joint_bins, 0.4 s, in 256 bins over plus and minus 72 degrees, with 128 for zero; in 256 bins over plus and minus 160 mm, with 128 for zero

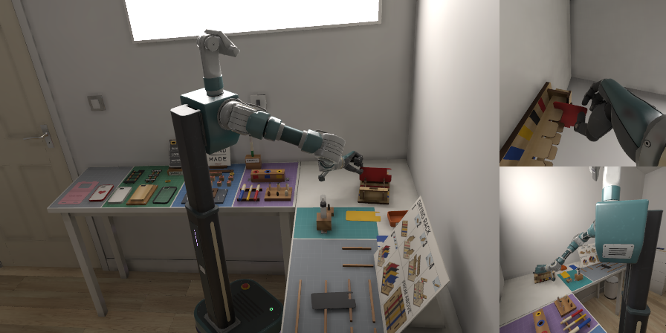R joints 61 49 -106 91 -27 -56 57, 631 -268 98, 61 -63 -48, 76 63 14, 7, tips 17 31 106, 19 61 108, 6 44 68, -10 41 60, -22 41 54. Torso joints 805. Base. Camera -796 -1478 1115, 49 74 -46, 80 -59 -11

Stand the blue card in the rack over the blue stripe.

128 129 128 133 129 124 125 15 128 129 128 128 128 128 128 128 132 128 128 129 128 127 129 128 128 128 128
